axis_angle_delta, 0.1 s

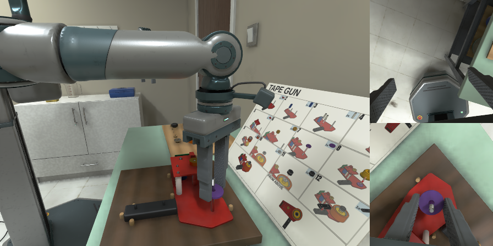R 302 -858 86, -1 0 -100, -98 -21 1, 43. L 589 -12 240, 0 0 -100, 0 -100 0, 128. Base. Camera 57 -1098 334, 57 77 -30, 80 -60 -3

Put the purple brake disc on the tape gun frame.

right position: -0.1 0.0 -3.8; rotation: -0.07 -1.00 0.01 0.2; gripper: 3.5
left position: 0.0 0.0 0.0; rotation: 0.31 0.95 0.02 0.1
base: 0.0 0.0 0.0
